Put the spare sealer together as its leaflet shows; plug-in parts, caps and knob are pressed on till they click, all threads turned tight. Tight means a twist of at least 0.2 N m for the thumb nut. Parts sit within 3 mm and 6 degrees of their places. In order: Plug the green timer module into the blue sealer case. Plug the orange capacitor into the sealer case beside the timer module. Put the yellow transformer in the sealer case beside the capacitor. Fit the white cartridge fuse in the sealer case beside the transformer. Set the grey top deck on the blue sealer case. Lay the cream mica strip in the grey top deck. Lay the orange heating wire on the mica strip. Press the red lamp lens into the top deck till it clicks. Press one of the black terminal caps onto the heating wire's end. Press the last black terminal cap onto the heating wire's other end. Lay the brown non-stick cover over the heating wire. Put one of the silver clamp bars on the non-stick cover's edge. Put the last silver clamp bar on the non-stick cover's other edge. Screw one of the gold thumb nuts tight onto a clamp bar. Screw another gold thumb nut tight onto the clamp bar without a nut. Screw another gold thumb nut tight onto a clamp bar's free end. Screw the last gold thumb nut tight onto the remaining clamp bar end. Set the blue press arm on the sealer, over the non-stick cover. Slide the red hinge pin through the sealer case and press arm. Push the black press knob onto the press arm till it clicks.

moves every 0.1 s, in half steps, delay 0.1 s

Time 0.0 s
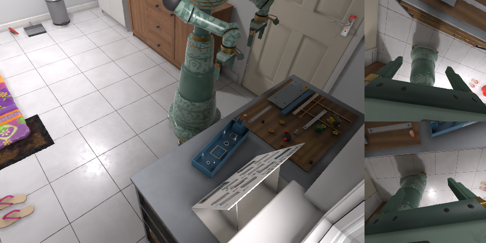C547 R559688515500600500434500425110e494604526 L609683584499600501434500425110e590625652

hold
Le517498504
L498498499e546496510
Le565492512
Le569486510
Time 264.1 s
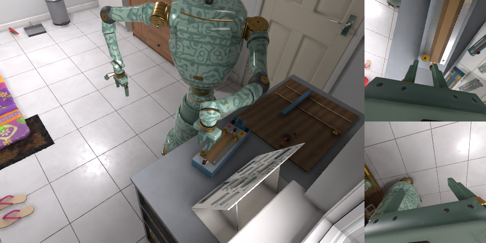C547 R408781582500600500435500576110e405654596 L533719421500600502579501438034e590666467

B474518500
B466524500
B459529500
B458530499
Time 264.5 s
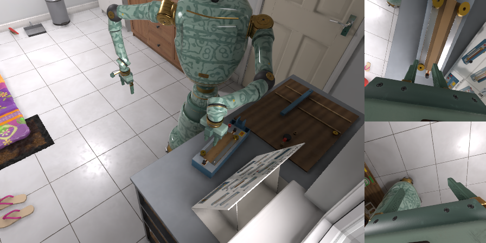C547 R420781592500600500435500576110e418654607 L545719431500600502579501438034e603666478

B460528499
B464524500
B471520500
B483512500
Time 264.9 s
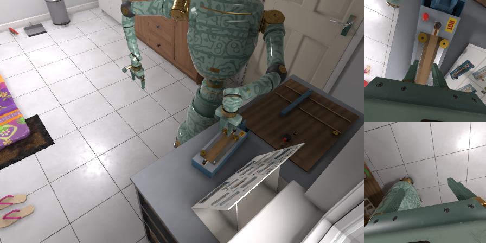C547 R435781605500600500435500576110e432654619 L561719444500600501579501438034e617666490

B493505500
hold
hold
hold
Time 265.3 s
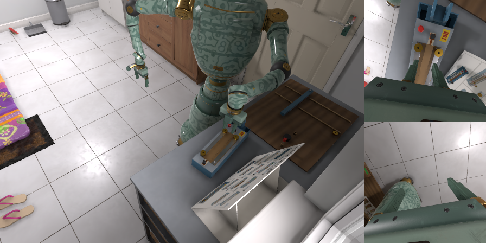C547 R438781607500600500435500576110e434654620 L563720445500600502579501438034e619666491

hold
hold
hold
hold
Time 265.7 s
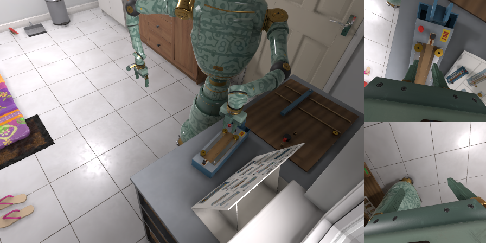C547 R438781607500600500435500576110e434654620 L563719446500600501579501438034e619666491

hold
L520488504
L542478506500498500500
L576478511500484500500
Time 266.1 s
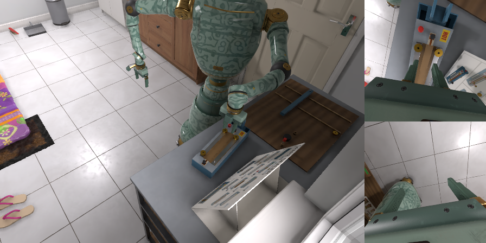C547 R438781607500600500435500576110e434654620 L566718446500600501579501438034e624666491

L604484515500466500500
L620494518500450500500
L624498519503438500500
L617502518503434500500
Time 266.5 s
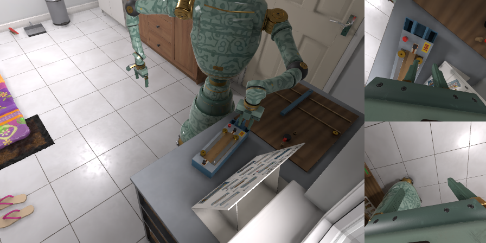C547 R438781607500600500435500576110e434654620 L588715449500600500593500463034e648665494

L607504515501434498500
L601506516501434498500
L594506515503434500500
L589508514502434501500
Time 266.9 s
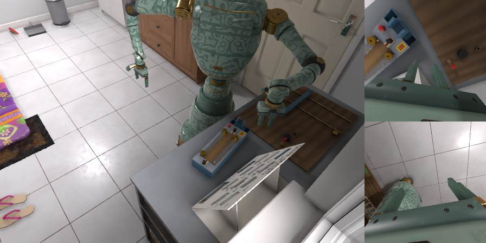C547 R438781607500600500435500576110e434654620 L610716453500600501599500512034e666662502

L588508513500434500500
L588508513501434498500
L589508514501432498500
L588508513500432500500
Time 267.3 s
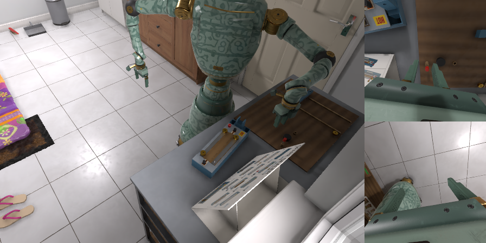C547 R438781607500600500435500576110e434654620 L630718456500600501581500558034e678659511

L585508513500434500500
L581510512500436500500
L581512512501438498500
L584510512501436498500
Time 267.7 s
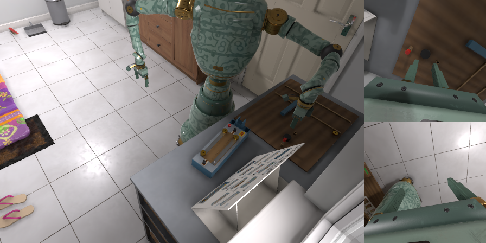C547 R438781607500600500435500576110e434654620 L648720458500600501543500590034e687655520

L588512513500434500500
L589514514500436500500
L595514513500434500500
L597516515500436500500
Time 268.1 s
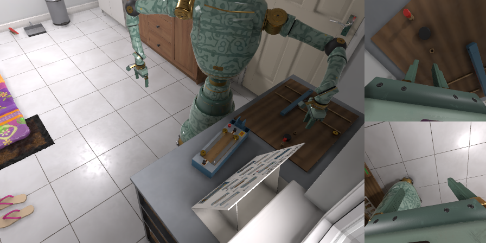C547 R438781607500600500435500576110e434654620 L667723461500600501495499600034e692651528

L601518516500436500500
L611522516500436500500
L621528517500440500500
L620534518500454500500
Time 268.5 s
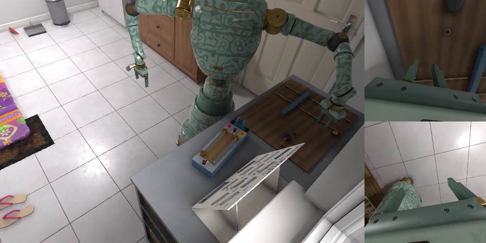C547 R438781607500600500435500576110e434654620 L690727465500600501449499586034e695649533

L611538516498468499500
L581536512498484499500
L546532507
L520520504
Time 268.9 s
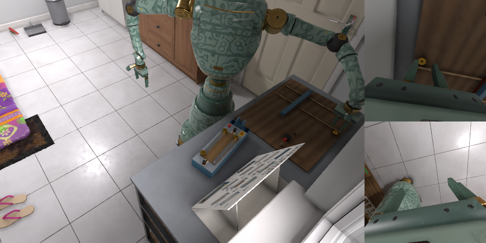C547 R438781607500600500435500576110e434654620 L711735468499600500432499574034e695652532

hold
hold
hold
L497510497501500498500
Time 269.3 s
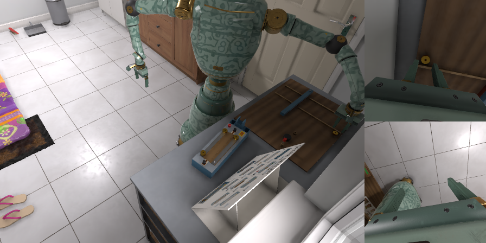C547 R438781607500600500435500576110e434654620 L712737468500600500433500574034e694652532

L494522498
L496532499
L500536500
L500528500
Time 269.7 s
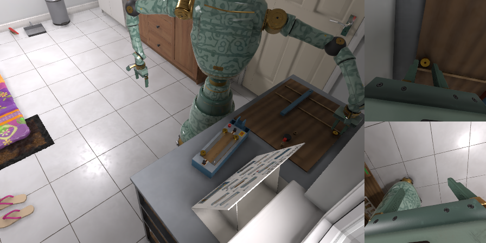C547 R438781607500600500435500576110e434654620 L712742468500600501433500574034e693656529

L499516502
L500506500
hold
L500500500
